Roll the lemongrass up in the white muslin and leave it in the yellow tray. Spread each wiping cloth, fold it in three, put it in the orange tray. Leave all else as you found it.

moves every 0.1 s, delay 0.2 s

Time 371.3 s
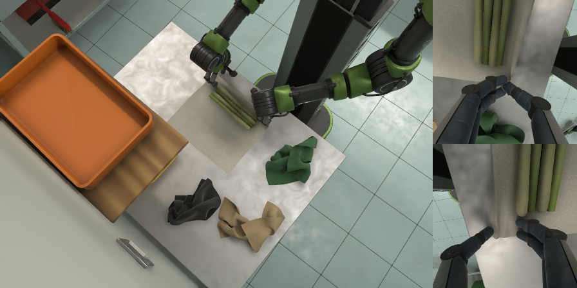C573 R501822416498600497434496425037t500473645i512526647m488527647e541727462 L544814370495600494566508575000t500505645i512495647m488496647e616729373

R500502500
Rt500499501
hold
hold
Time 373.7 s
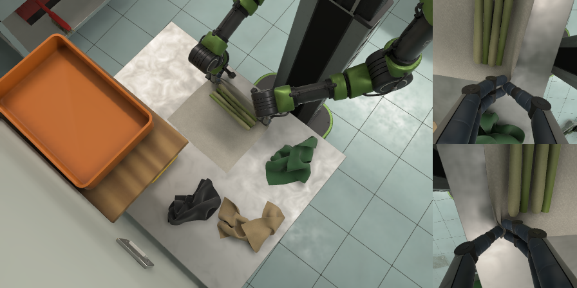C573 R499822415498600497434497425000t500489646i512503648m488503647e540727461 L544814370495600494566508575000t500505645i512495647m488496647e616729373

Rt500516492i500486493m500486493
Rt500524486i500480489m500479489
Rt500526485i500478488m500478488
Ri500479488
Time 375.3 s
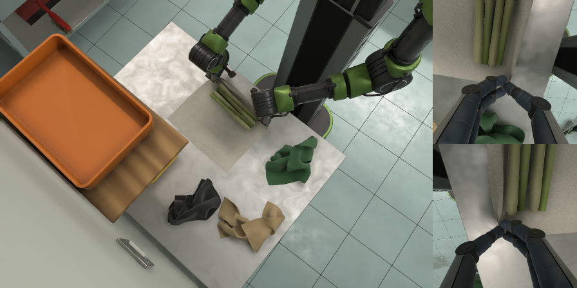C573 R499820415497600496434495425000t500491646i512502647m488502647e541727462 L543814370495600494566508575000t500505645i512495647m488496647e616729373

R497489496498500502500
R495490495
R494490494499500502500
R496493496499500501500
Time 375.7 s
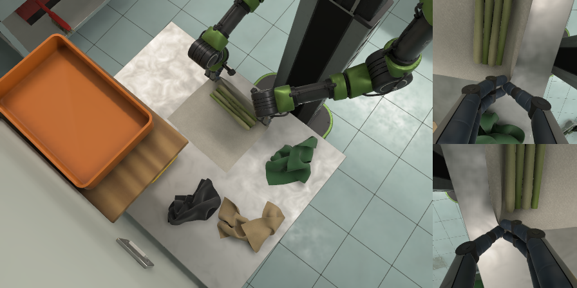C573 R498816414495600494434493425000t500491646i512502647m488502647e542727463 L544814370495600494566508575000t500505645i512495647m488496647e616729373

R498497498
hold
hold
hold
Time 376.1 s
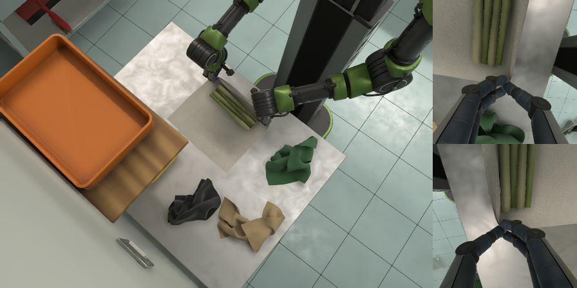C573 R497815412494600494434492425000t500491646i512502647m488502647e542727463 L543814370495600494566508575000t500505645i512495647m488496647e616729373

hold
hold
hold
R500499500 L500499500
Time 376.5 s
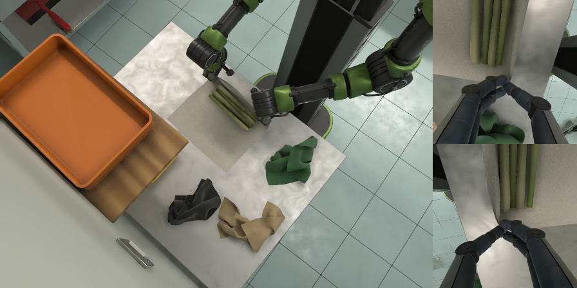C573 R497815412494600494434492425000t500491646i512502647m488502647e542727463 L543814370495600494566508575000t500505645i512495647m488496647e616729373

R498496497 L498497498500500501500
R495493494499500501500 L495494494
R493492492 L493493492499500501500
R492493491499500501500 L492494490
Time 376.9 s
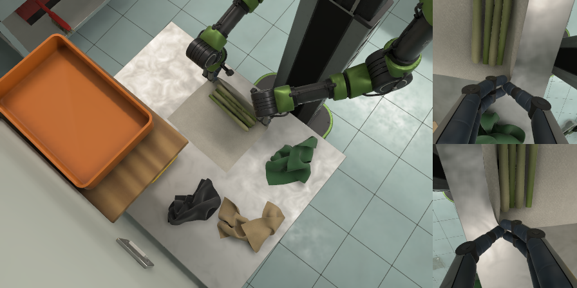C573 R496814411494600493434491425000t500491646i512502647m488502647e542727462 L543813370494600494566509575000t500505645i512495647m488496647e615729373

R492495490 L492497490
R491498489 L491499489
R491500488 L491500489
R491501488501500499500 L491501489
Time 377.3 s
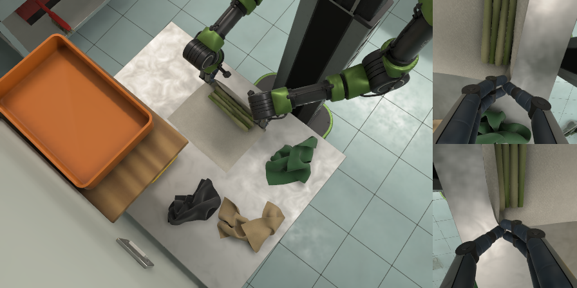C573 R493812408493599492434490425000t500491646i512502647m488502647e540728460 L540812366494600493566510575000t500505645i512495647m488496647e613730373

R490501488 L491501489500500499500
R491501489 L492502489501500499500
R491502490 L492502490
R492503491 L493503491
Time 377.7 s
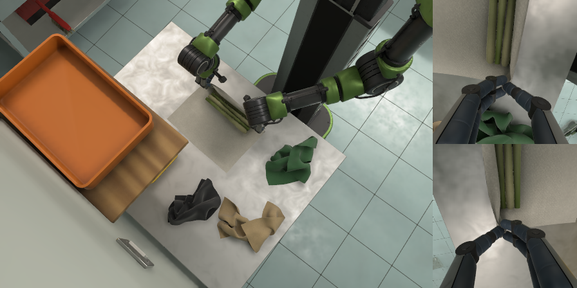C573 R489812404494600493434491425000t500491646i512502647m488502647e535729455 L536812362494600493566509575000t500505645i512495647m488496647e608730372

R493504491500500500500 L493504492
R494505492501500499500 L494505493500500500500
R494506492 L494507493
R494507493 L495507493501500499500
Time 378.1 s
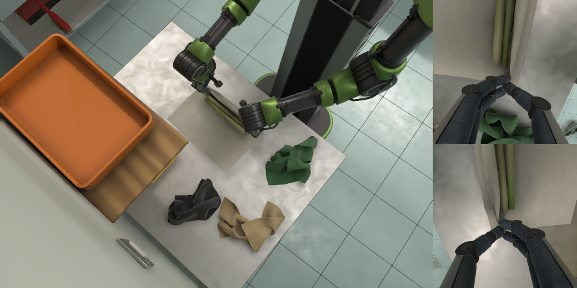C573 R486814401495600494434492425000t500491646i512502647m488502647e532729452 L534814359495600494566508575000t500505645i512495647m488496647e604730371

R496506495 L496506495
R497505497 L498504497
L499502499
R500501500500500500500
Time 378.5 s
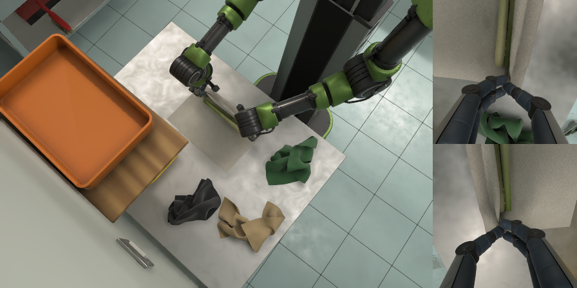C573 R484816398495600495434493425000t500491646i512502647m488502647e529730449 L532816357496600495566507575000t500505645i512495647m488496647e600729370

hold
R501499500
hold
hold
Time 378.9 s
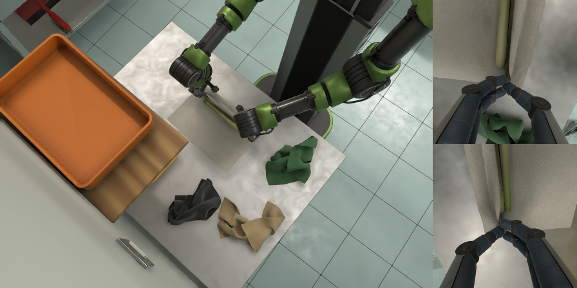C573 R484817398496600495434493425000t500491646i512502647m488502647e529730448 L531816357496600495566507575000t500505645i512495647m488496647e600729369

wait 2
R500500500 L500500500
R500501499 L500501499
R499503498501500500500 L499503498
R498503497 L498504497501500500500
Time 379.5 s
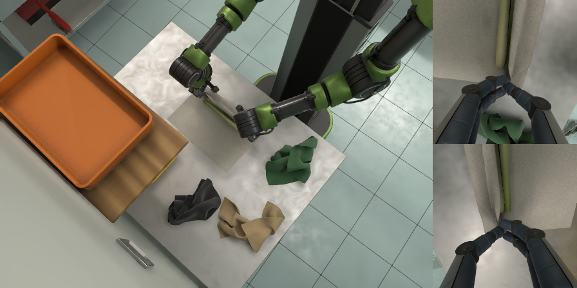C573 R484817398496600495434493425000t500491646i512502647m488502647e529730448 L531817357496600495566507575000t500505645i512495647m488496647e600729369

R498504497501500499500 L498504497501500499500
R498504497 L497503497
R499503498 L498503498
R499502499 L499502498
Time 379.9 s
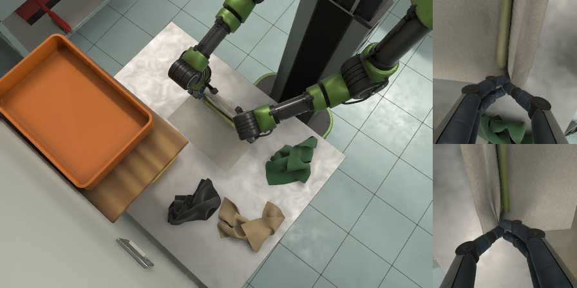C573 R483818397496600496434494425000t500491646i512502647m488502647e527730446 L531818356496600496566506575000t500505645i512495647m488496647e597729368

hold
L501500500
hold
hold
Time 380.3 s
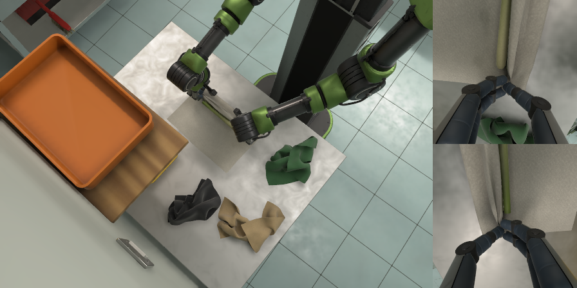C573 R483819397497600496434495425000t500491646i512502647m488502647e526730445 L530819355497600496566505575000t500505645i512495647m488496647e596729368

hold
R500499500
Rt500523487i500482490m500481490 Lt500478486i500518490m500517490
Rt500509494i500497496m500496496 Lt500493494i500504496m500504496
Rt500491499i500516500m500514499 Lt500512499i500488499m500488499
Rt500484500i500521500m500517499 Lt500520501i500485500m500485500
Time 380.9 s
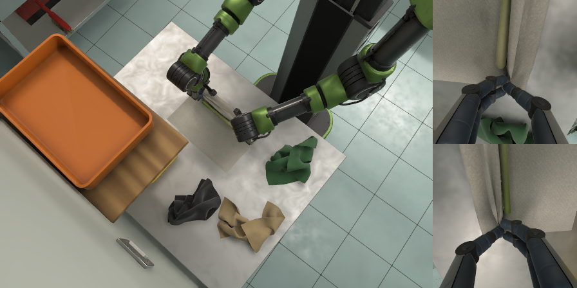C573 R483819396497600496434495425000t500491646i512502647m488502647e526730445 L530819355497600496566505575000t500505645i512495647m488496647e596729368

Rt500481501i500523500m500523500 Lt500522502i500479501m500478501
Rt500489501i500513500m500514501 Lt500513501i500487501m500486501
Lt500504500m500493500
Rt500500501 Lm500499500
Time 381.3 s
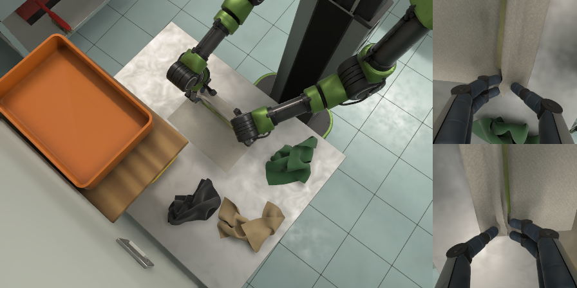C573 R483819397497600496434495425030t500475645i512522646m488521646e526730445 L530819355497600496566505575029t500525645i512479647m488479646e596729368

R501499500t500501500 L500499500
R500499499 L500499499
L499499499
R500499499
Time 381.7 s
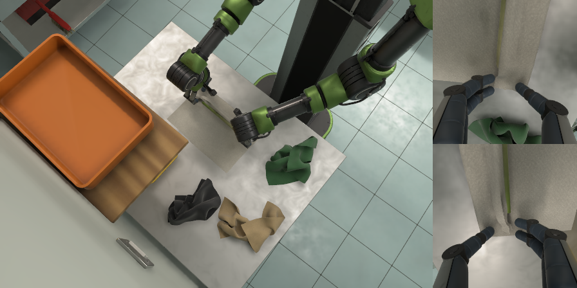C573 R483819396497600496434495425034t500474646i512525646m488525647e526730445 L530819355496600496566505575034t500526645i512475647m488475646e596729368

R500499499 L499499499
L500499499
hold
hold
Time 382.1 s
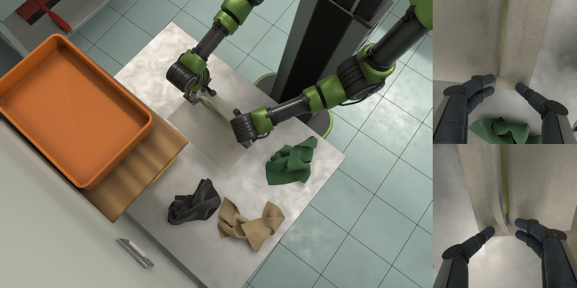C573 R482819396497600496434495425034t500474645i512525646m488525647e526730445 L529819354497600496566505575034t500526645i512475647m488475646e596729368

hold
R500497500 L500497500
R499494499499500501500 L499494499499500501500
R497491497 L498491497
R496489495498500502500 L497489495498500502500
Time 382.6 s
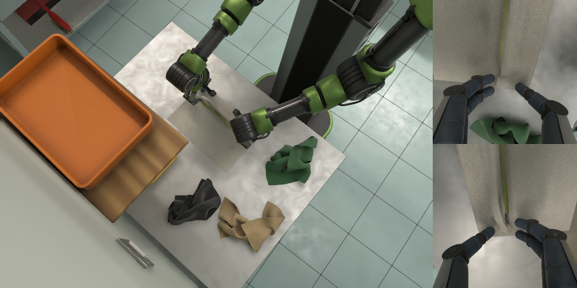C573 R482818396497600496434494425034t500474645i512525646m488525647e526730445 L529818354496600496566505575034t500526645i512475647m488475646e596729368

R494486492497500502500 L494487492497500502500
R492485489497500503500 L492485490497500503500
R488483486496500503500 L488483486496500503500
R486482483496500504500 L486482484496500504500
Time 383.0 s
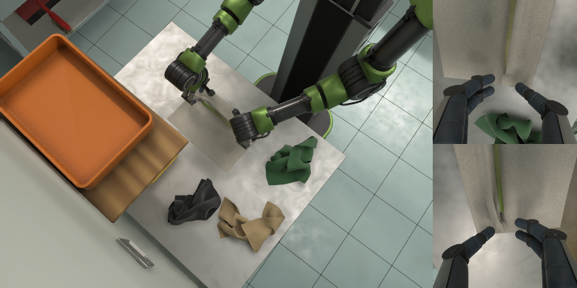C573 R480814394494600493434491425034t500474645i512525646m488525647e526730445 L527814352494600493566509575034t500526645i512475647m488475646e597729368

R487485485 L487485485
R491489489498500502500 L490489489498500502500
R495494493 L495494493
R498496497499500501500
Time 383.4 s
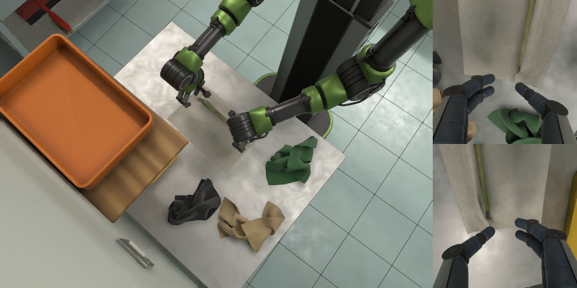C573 R475809388491599489435486426034t500474645i512525646m488525647e525730443 L523809347490599490565514574034t500526645i512475647m488475646e595728367

hold
R501499501
L501499501
hold
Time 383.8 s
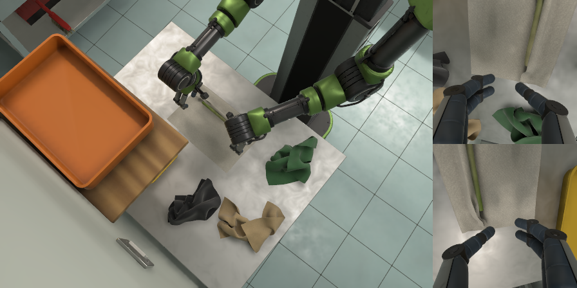C573 R474808387490599488435485426034t500474645i512525646m488525647e524730443 L522808345490599489565515574034t500526645i512475647m488475646e594728367

R502501502t500505500i500492500m500495500 L502500502t500492500i500505500m500508500
R504502506i500490500 L506502505t500490500m500510500
R507504512501500499500t500505500i500495500m500495500 L511504509t500495500i500505500m500505500
R510505518t500505500i500495500m500495500 L516506514501500499500t500496500i500505500m500504500
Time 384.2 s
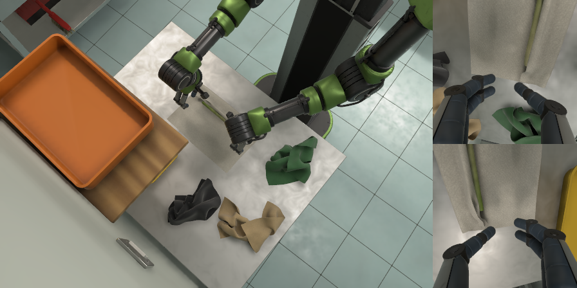C573 R475808388490599488435485426026t500478645i512520646m488522647e525730444 L522808346490599489565515574024t500520645i512478647m488481647e595728367

R512508522501500499500t500505500m500495500 L518508517i500505500
R513510523502500499500t500502499i500498499m500498499 L520510518502500499500t500497499i500502499
R513512521502500498500t500509497i500492498m500493498 L518512517502500498500t500491497i500506498m500507498
R512514519503500498500t500503499i500498499m500498499 L517514516503500498500t500498499i500502499m500502499
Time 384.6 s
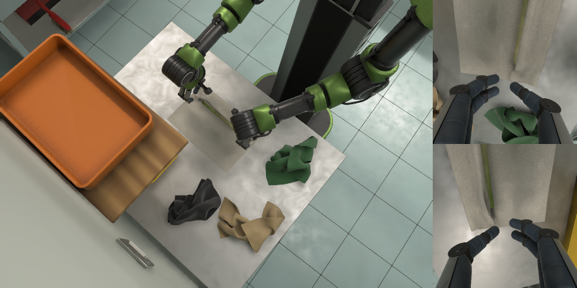C573 R478811394491599490434486426016t500483645i512515646m488517646e528730447 L528811351491599490565513574016t500517645i512483647m488484647e600729369

R510514515503500498500t500508498i500495499m500494499 L513514513503500498500t500495498i500505499m500504498
R508514511503500498500t500497502i500503501m500501501 L510514510503500498500t500504502i500499501m500497501
R506513507502500498500t500496502 L507513507503500498500i500499501
R504512504502500498500 L504512504502500498500
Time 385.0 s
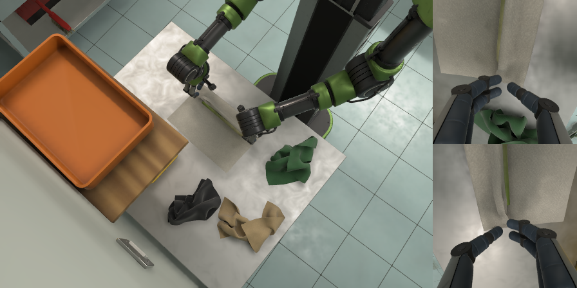C573 R482816400494600493434491425006t500489644i512511645m488512645e530730449 L533816356494600493566509575007t500512644i512487645m488488645e602729370

R503510502i500502501 L502510502
R501508501 L501509501
R501507501 L501508501
R501507501 L501507501
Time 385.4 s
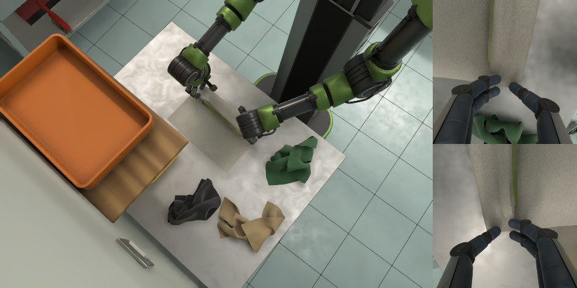C573 R483820401496600495434493425013t500484645i512515647m488514646e529730448 L533820357496600495566507575013t500516646i512485646m488485646e600729370

R501506500 L501506501
R501505500 L501505501
hold
L501502500
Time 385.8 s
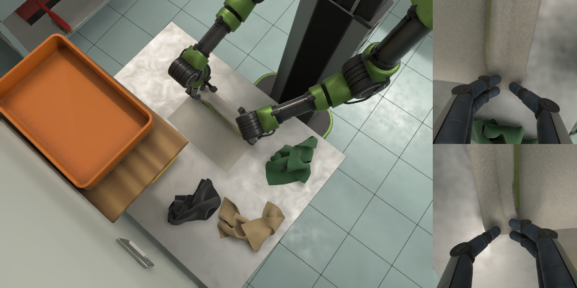C573 R483822401496600495434493425013t500485645i512515647m488514646e528730447 L533822357496600495566507575013t500515645i512485646m488485646e599729369

R500502500500500500500
hold
Rt500498501 Lt500502500
L501501500500500500500t500502501
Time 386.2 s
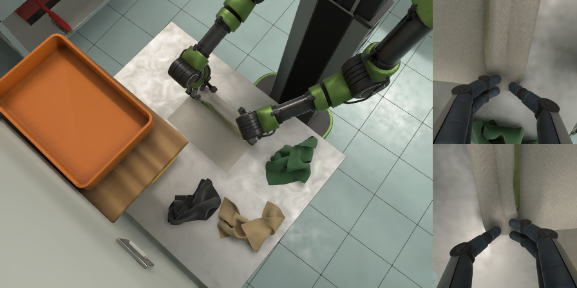C573 R483822401496600495434494425013t500485645i512515647m488514646e528730447 L534822357496600495566506575012t500515645i512485646m488485646e599729369

Lt500503501
hold
R501502501
Rt500497501
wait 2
R499502499501501500500t500495502i500502500m500503501 L500502499501499499500t500506501i500497500m500498500
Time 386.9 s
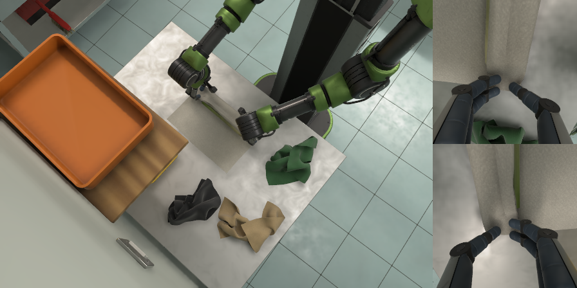C573 R483822401496600495434494425013t500485645i512515647m488514646e528730447 L534822357496600496566506575013t500515645i512485646m488485646e599729369

R498502498501502499500t500485501i500511500m500511500 L498502497501498499500t500516501i500489500m500489500
R497502497501503499500t500482501m500511500 L497502496501498499500t500518501i500489500
R497503497501503499500t500483501 L498502495501498499500t500517501
R497503498501503499500t500487501 L499502496501498499500t500513501
R498503499t500490501 L499502497
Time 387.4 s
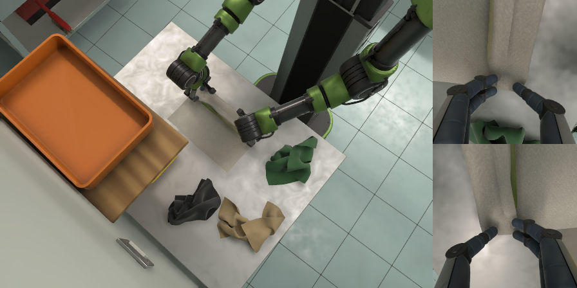C573 R482822400497600497432495427033t500474645i512524647m488524646e526730445 L532822356497600497565505576032t500526645i512478646m488476646e597729368

R499503500500502500500t500493501 L500502498t500504500i500500501m500501500
Rt500495501 L501502499500499500500t500492499i500505499m500506499
Rt500497501 Lt500482496i500512497m500512497
Rt500499501 Lt500475492i500517494m500517494
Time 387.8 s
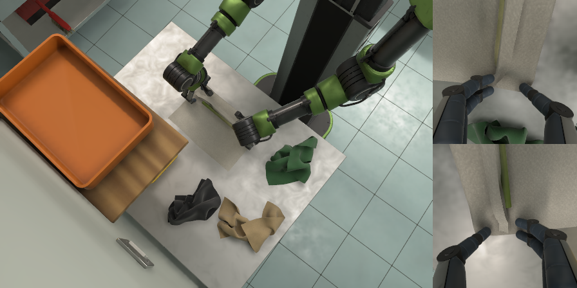C573 R480822399498600498430497428042t500467645i512526647m488526646e524730443 L532822355498600498564503577041t500533645i512474647m488475646e595729367

Rt500500501 Lt500483495i500513496m500512496
Rt500501501 L500500500499500500500t500494500i500506500m500505500
Rt500501501 Lt500503503i500500502m500499502
Rt500502501 Lt500505504i500498503m500498503
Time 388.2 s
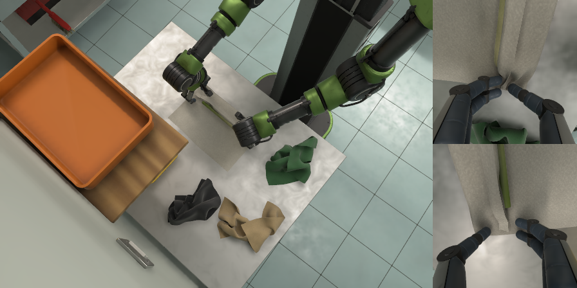C573 R480822399498600498430497429041t500468645i512526647m488526646e524730443 L532823354498600498563503578003t500510639i512490642m488490642e595729367

Rt500503501 Lt500505503i500498502m500498502
Rt500503501 Li500498502m500498502
Rt500503501 Lt500503502m500499501
Rt500503501 Lm500499501
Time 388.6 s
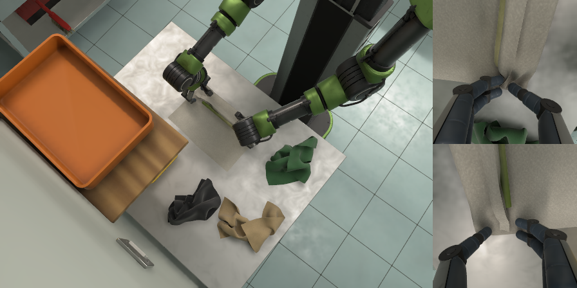C573 R481822399498600498430498429039t500470646i512526647m488526646e524730443 L532823354498600497563503577009t500515643i512489645m488488645e595728367

Rt500503500 Lt500503502i500498501
R500502500 L501499501
R500500500 L501498501m500499501
R501496500 L501495501
R501492501498499502500 L501491501499500501500
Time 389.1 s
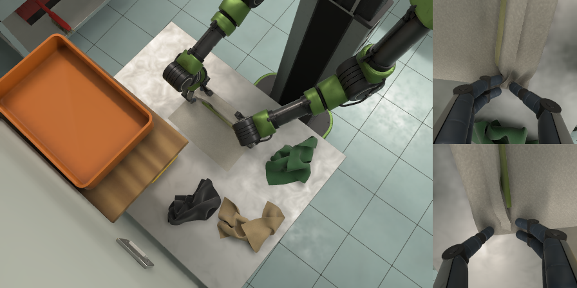C573 R481822399498600498430497429036t500473646i512526647m488526646e524730443 L532822354498600497563503577012t500516645i512487646m488487646e596729368

R502485502495498504500 L502485502496501504500
R503479504492496507500t500499500 L503479503492503507500i500497500m500497500
R504478505492496508500 L505478504491503507500t500508500i500488500m500488500
R504481504493496506500 L504481504493502506500t500510500i500488500m500488500
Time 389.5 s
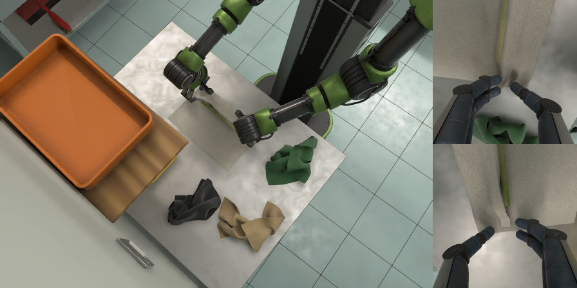C573 R481818399494600493432491427035t500474646i512526647m488526646e529730448 L532818355494600494564509576014t500518645i512486646m488486646e601729370

R503488502496498504500 L503488502496501504500t500508500
hold
Lm500498500
R500500500
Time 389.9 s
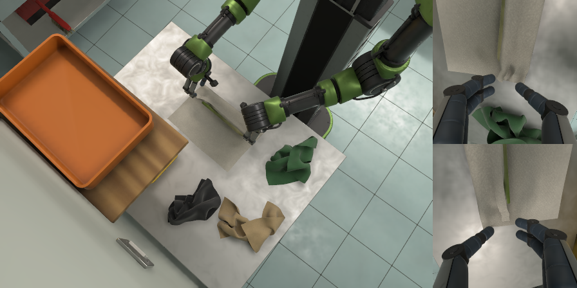C573 R481813400489598487435483426036t500473646i512526647m488526646e534729453 L533813355488599487565517574035t500527645i512475646m488475646e607730372

L500500501
hold
hold
hold
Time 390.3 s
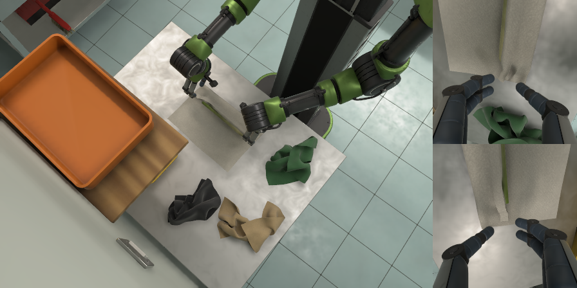C573 R481813400489598487435483426036t500473646i512526647m488526646e534729453 L532813355488599487565517574036t500527645i512474646m488474647e607730372

hold
R501500501 L501500501
hold
hold
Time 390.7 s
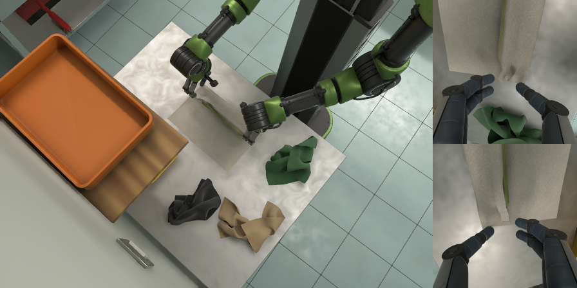C573 R481813400489598487435483426036t500473646i512526647m488526646e534729453 L533813355488599487565517574036t500527645i512474646m488474647e607730372

R504499497496500501500t500503499i500498500m500499500 L497499502498500503500t500499500i500501500m500502500
R507498492492501503500t500506499i500490500m500490500 L493498504496499507500t500490500i500509500m500510500
R510497487487502505500i500489500m500489500 L488498506493499512500t500497500i500502500m500502500
R512497484483502507500t500505500i500495500m500495500 L485497508491498516500t500489497i500508498m500508498
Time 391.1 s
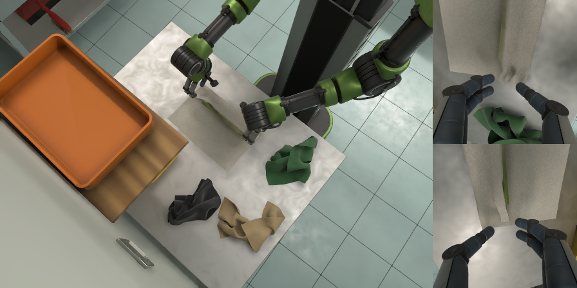C573 R482813399487598483435479427031t500475645i512523647m488524647e535729454 L531813356485598485564521574031t500525645i512476646m488477647e608730372

R514497483481502508500t500504500i500496500m500496500 L483497508489498518500t500495500i500504500m500505500
R514497483479503508500t500504500 L484497507489497519500t500497501m500504501
R512498485479503508500t500501499i500498499 L485498507489497520500t500499501i500502501m500503501
R510499487478503508500t500508497i500492497m500493497 L488499506489497520500t500496499i500502500m500503499
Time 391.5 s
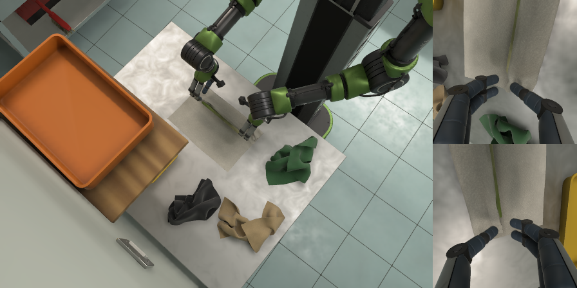C573 R486812392478591464436459435018t500481645i512516647m488516647e541727462 L525812358467591474556541572017t500517645i512482646m488483646e615729373

R509500490478503508500t500502499i500498499m500498499 L490500506489498520500t500487495i500509497m500510496
R508500492478503508500t500506498i500495498m500495498 L492500505489498520500t500498500i500501500m500502500
R506500494479503508500t500510497i500493498m500493498 L495501504489498520500t500495499i500505499m500505499
R505501497480502508500t500510496i500492497m500492497 L497501503489498519500t500507503i500497502m500496502
